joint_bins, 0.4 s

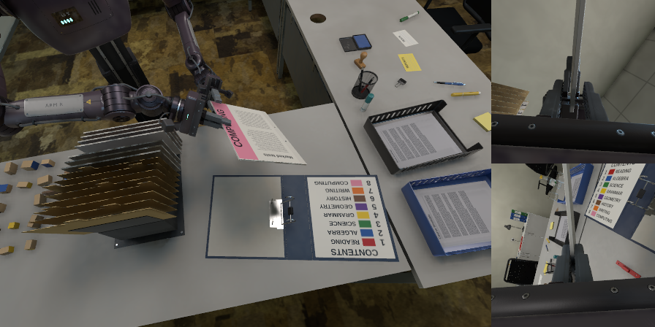R joints 67 15 -87 86 -11 -24 136, 595 201 1078, 58 72 -38, 16 -56 -81, 4. L joints -29 22 -8 111 11 29 -42, 488 220 1044, 92 -20 32, -16 56 81, 26. Torso joints 819. Base. Camera 982 62 1616, -41 20 -89, 52 85 -5

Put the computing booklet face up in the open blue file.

128 128 128 128 128 128 128 1 128 128 128 128 128 128 128 1 128 128 128 128
